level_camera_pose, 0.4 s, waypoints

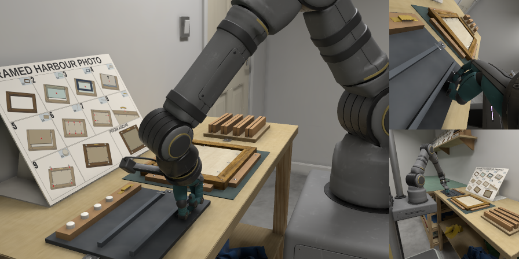R -12 347 639, 0 100 0, 41 0 91, 1, tips 15 30 90, 16 50 91, 5 36 58. Base. Camera 352, 0 27 96, 100 0 0
R497587410500600500541500591001t500500500i500500500m500500500 B500500500

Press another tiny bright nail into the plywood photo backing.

R498587410500600500541500591000t500507501i500494500m500500504
